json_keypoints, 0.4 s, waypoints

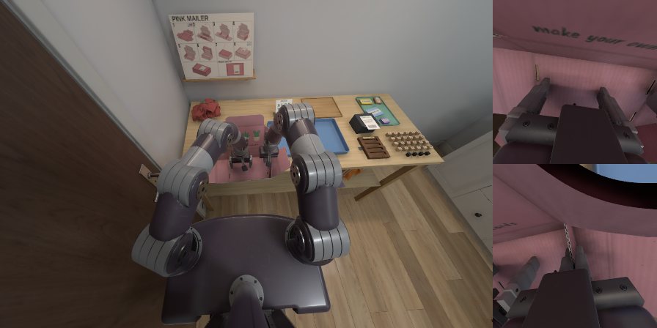R 511 -148 833, 11 1 -99, 2 -100 0, 7. L 494 -3 816, 6 0 -100, 0 -100 0, 93. Base. Camera 8 -3 1622, 52 -3 -85, -6 -100 0
{"right": {"points": [497.4, -148.8, 952.7, 510.6, -134.1, 833.5, 511.3, -161.6, 833.4]}, "left": {"points": [486.9, -2.7, 935.3, 494.4, -59.4, 815.5, 494.2, 54.1, 815.5]}, "base": [0.0, 0.0, 0.000]}

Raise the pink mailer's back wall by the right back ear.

{"right": {"points": [489.6, -140.6, 934.3, 504.0, -125.6, 815.4, 500.5, -152.5, 814.7]}, "left": {"points": [486.0, -3.6, 927.6, 493.9, -60.4, 807.8, 493.9, 53.3, 807.8]}, "base": [-0.1, 0.0, 0.000]}
